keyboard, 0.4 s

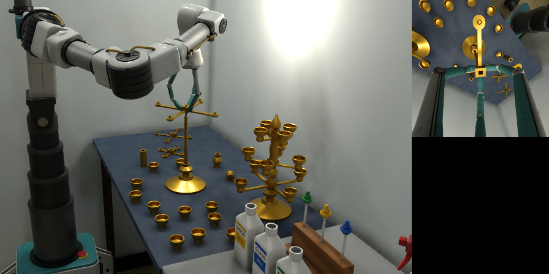R -55 431 1419, -7 98 17, -54 -18 82, 25, tips 0 -20 198, 17 9 199, -15 9 199. Base. Camera 719, 1 35 94, 100 -2 0

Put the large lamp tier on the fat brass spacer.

> d1 f4 x15
